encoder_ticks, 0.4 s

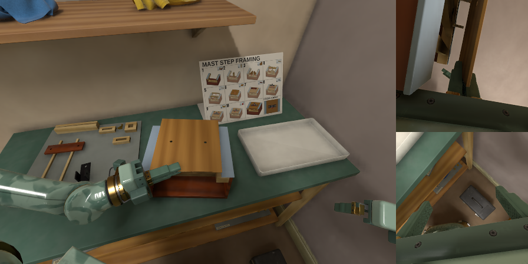R joints 35 68 -39 132 76 -95 82, 442 -311 103, 42 1 -91, 0 -100 -1, 110. L joints 40 79 -87 137 -85 -40 58, 369 162 169, 69 -72 -1, -1 -2 100, 2. Torso joints 281. Base. Head 20 46. Camera 165 27 549, 65 24 -72, 34 -94 0
2443,2824,1607,3549,2912,972,2985,110,2500,2947,1063,3612,1079,1592,2708,2,281,0,0,2048,2275,2572

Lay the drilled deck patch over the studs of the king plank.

2442,2824,1607,3549,2912,972,2985,110,2495,2936,1063,3597,1071,1578,2729,0,281,0,0,2048,2274,2572
